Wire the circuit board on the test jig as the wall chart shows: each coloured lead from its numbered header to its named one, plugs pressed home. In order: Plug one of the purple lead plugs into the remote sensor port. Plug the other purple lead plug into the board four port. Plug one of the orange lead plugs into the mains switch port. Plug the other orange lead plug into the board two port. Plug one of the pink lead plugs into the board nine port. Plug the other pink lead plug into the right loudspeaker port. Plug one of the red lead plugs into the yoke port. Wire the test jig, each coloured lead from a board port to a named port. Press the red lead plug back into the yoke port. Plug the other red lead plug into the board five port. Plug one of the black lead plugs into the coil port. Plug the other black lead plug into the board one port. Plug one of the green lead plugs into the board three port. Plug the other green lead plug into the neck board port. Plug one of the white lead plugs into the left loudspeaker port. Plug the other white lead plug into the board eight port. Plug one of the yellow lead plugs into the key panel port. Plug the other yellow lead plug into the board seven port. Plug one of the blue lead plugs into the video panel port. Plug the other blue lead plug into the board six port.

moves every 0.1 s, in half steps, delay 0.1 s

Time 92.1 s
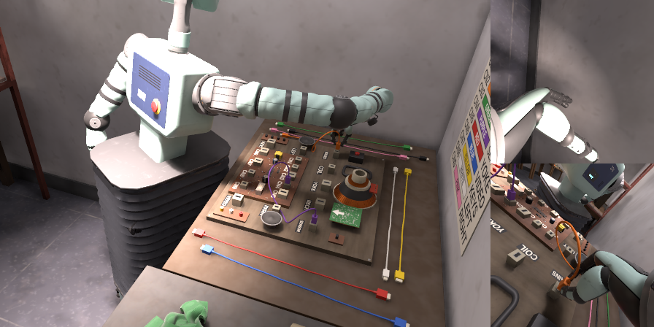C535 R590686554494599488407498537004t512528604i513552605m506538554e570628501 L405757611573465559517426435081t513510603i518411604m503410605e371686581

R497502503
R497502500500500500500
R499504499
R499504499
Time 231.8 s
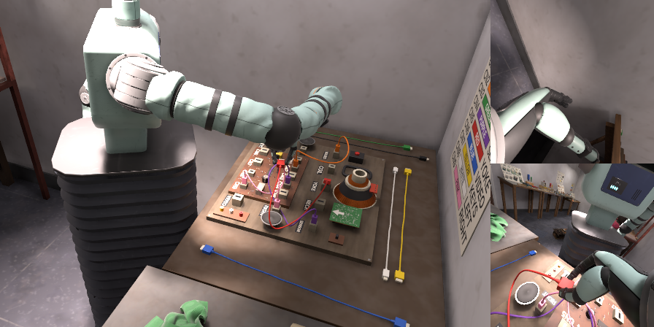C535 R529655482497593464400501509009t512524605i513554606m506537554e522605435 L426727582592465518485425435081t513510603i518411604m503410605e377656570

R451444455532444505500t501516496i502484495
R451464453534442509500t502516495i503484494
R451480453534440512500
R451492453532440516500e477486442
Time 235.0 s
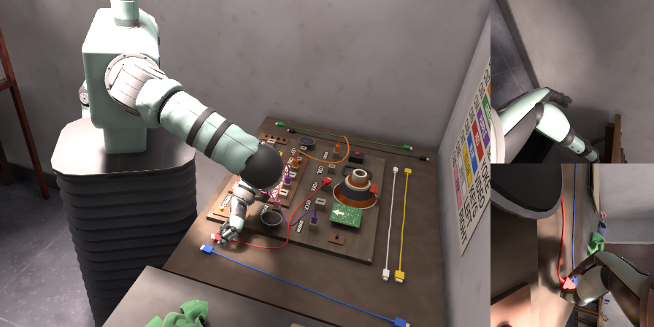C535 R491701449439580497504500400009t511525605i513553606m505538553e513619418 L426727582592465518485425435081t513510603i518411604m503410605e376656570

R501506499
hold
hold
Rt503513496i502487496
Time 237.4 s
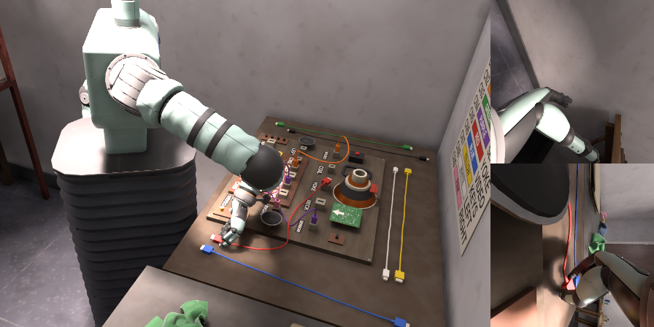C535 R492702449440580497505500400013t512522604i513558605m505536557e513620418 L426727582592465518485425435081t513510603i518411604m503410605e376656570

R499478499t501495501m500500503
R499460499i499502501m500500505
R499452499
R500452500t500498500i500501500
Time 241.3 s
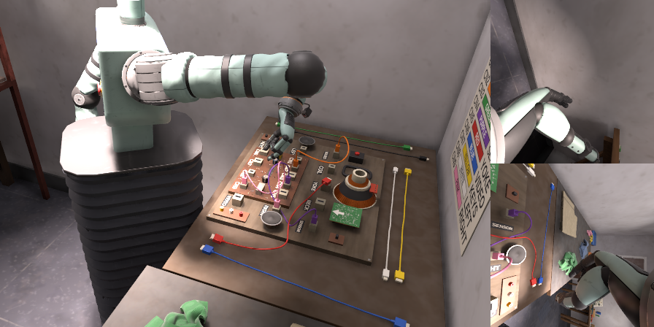C535 R524647481441580487522500402021t513516605i513562605m505537562e537577450 L416727587588465533496426433081t513510603i518411604m503410605e368656566

B513516571
B513516569
B512514564
B510512556
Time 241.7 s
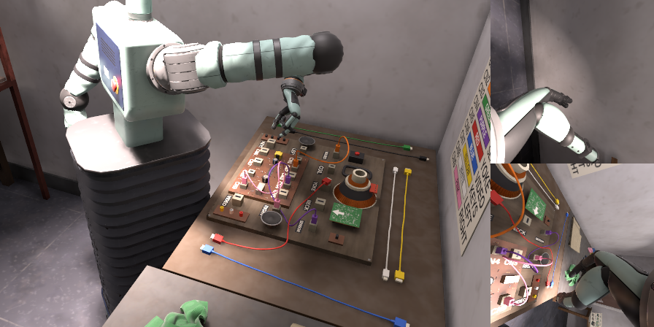C535 R531647511445580475542500409021t513516605i513562605m505537562e550577483 L403727591579466551510425434081t513510603i518411604m503410605e361656560

B508510546
B506508534
B504504520
hold
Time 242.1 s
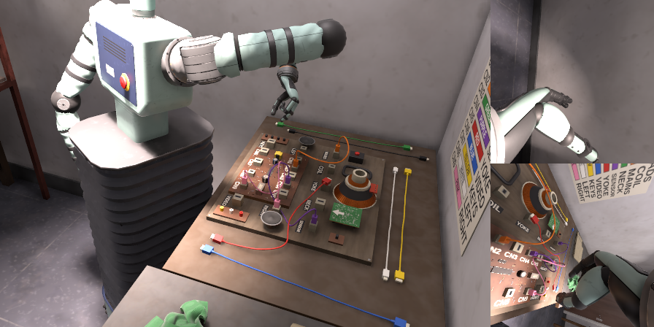C535 R531647529449580468553500415021t513516605i513562605m505537562e554577500 L395727592571466561519425436081t513510603i518411604m503410605e357656556

hold
hold
hold
hold
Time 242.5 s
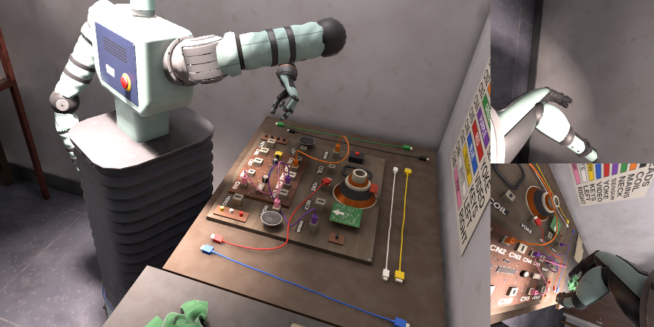C535 R532647529449580468554500416021t513516605i513562605m505537562e554577500 L394727591571465561519426436081t513510603i518411604m503410605e357656556

hold
R503488497500508500500
R509478492499520501500
R520476483499538504500
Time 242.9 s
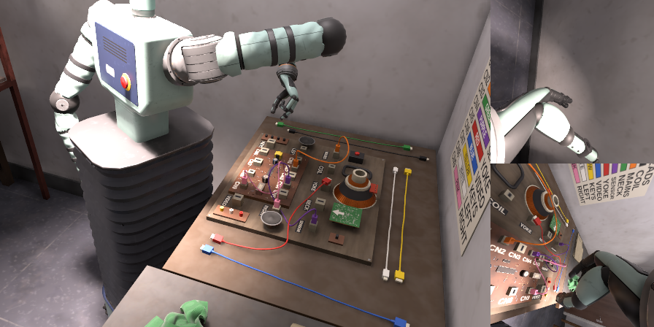C535 R532645529447580470550500413021t513516605i513562605m505537562e554576498 L394727592571465561519425436081t513510603i518411604m503410605e357656556

R529480478500556506500
R534486472498566507500
R536490471498570507500
R536494471500570506500
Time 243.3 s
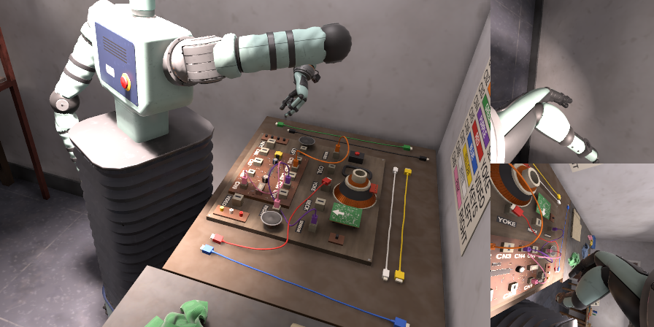C535 R538642525436577495508500400021t513516605i513562605m505537562e555579482 L394727592571465561519426436081t513510603i518411604m503410605e357656556

R534498469500570506500
R534500469501570507500
R533504471504570507500
R533508471503568506500
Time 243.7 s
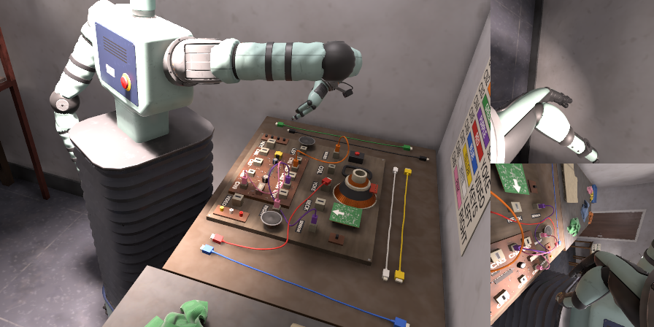C535 R547642519440573531455500411021t513516605i513562605m505537562e552584465 L395727592571465561519426436081t513510603i518411604m503410605e357656556

R531510472503570506500
R531514472504570504500
R529516472506570503500
R527520474507570502500
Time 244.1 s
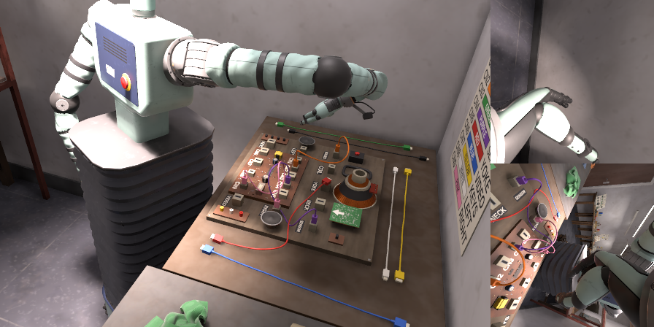C535 R555645514462570560415500447021t513516605i513562605m505537562e546585450 L395727591571465561519426436081t513510603i518411604m503410605e357656556

R529526475507570502500
R527530476507570502500
R526536478508570500500
R524546479507570499500
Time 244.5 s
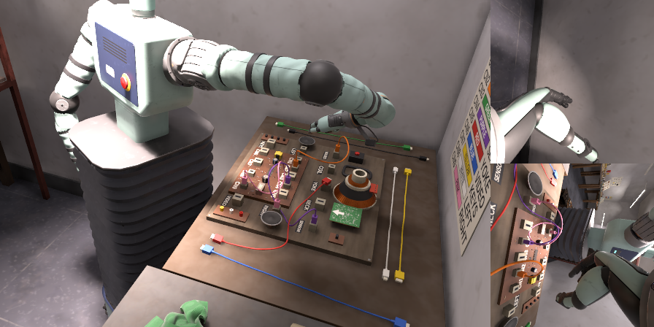C535 R562652508499566575400500498021t513516605i513562605m505537562e538582440 L394727591571465561519426436081t513510603i518411604m503410605e357656556

R523556483507568499500
R520572486507564496500
R516584487504558496500
R509580492503542497500
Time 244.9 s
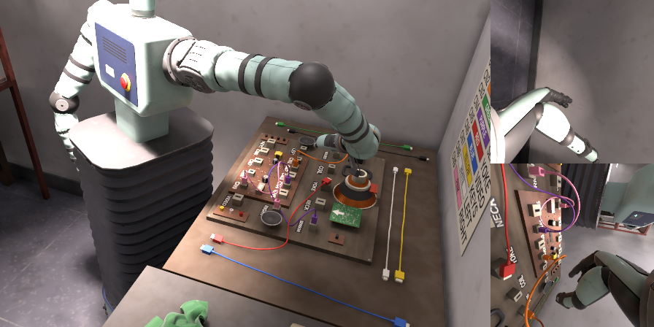C535 R569666504537563569412500547021t513516605i513562605m505537562e535585436 L394727591571465561519426436081t513510603i518411604m503410605e357656556

R503568497501524499500
R497542503500510497500
R497520506500504497500
hold
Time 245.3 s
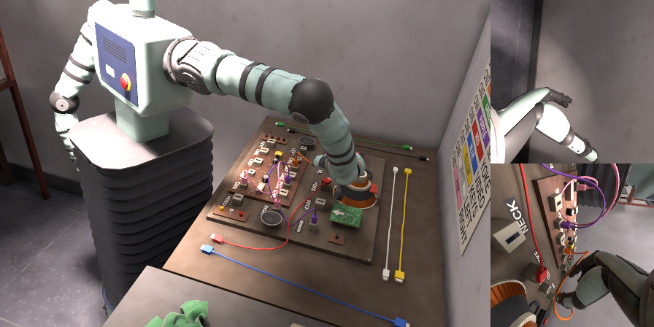C535 R571679503548562562421500561021t513516605i513562605m505537562e536591436 L395727591571465561519426436081t513510603i518411604m503410605e357656556

hold
hold
hold
hold
hold
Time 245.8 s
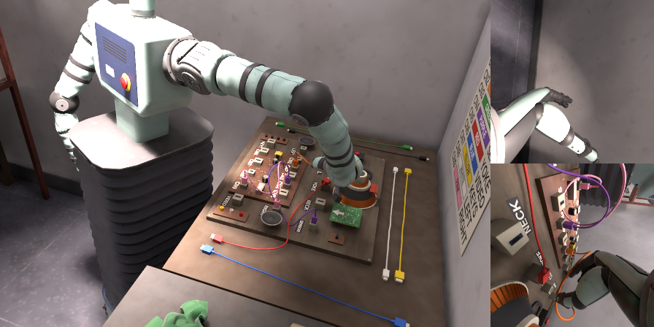C535 R571680503549561562421500562021t513516605i513562605m505537562e536591436 L394727591571465561519426436081t513510603i518411604m503410605e357656556

R499496504
R497496506
hold
R500498503
hold
R500502503
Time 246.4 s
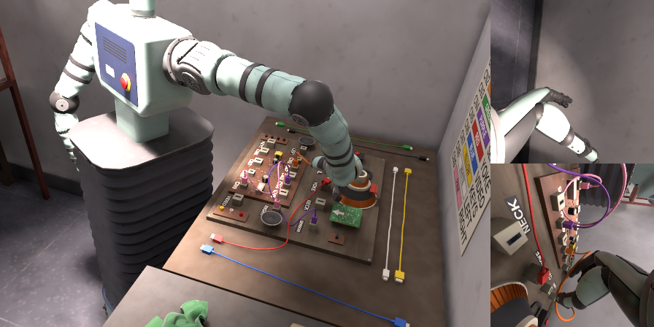C535 R570680503549561562421500562021t513516605i513562605m505537562e537592436 L394727591571465561519426436081t513510603i518411604m503410605e357656556

R499522504500504500500
R497544506500506500500e510530513
R497548506500504500500e510536513 Le500500500
R500540503
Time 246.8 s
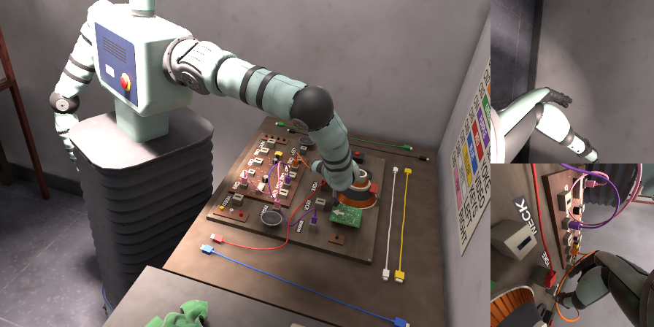C535 R570686504550561561423500563021t513516605i513562605m505537562e538598439 L394727591571465561519426436081t513510603i518411604m503410605e358655556

R499528501
R499510501
R499504501
hold
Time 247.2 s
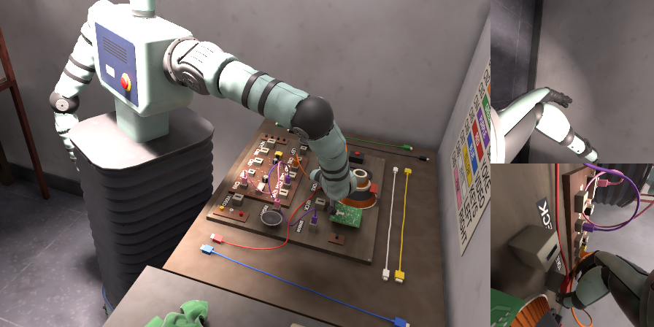C535 R570692504550561561423500564021t513516605i513562605m505537562e539602439 L394727591571465561519426436081t513510603i518411604m503410605e357656556

R499498501
hold
Rt500503500i500497500
Rt500506500i500495500
hold
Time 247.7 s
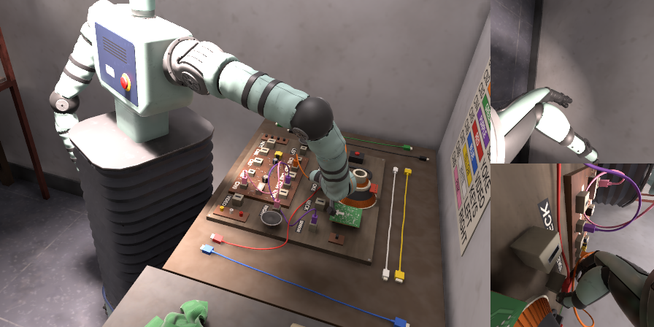C535 R570692504550561561423500564019t513518605i513561605m505537562e539602439 L394727591571465561519426436081t513510603i518411604m503410605e357656556

Rt500505500i500495500
Rt500499500i500495500
Ri500495500
Ri500495500
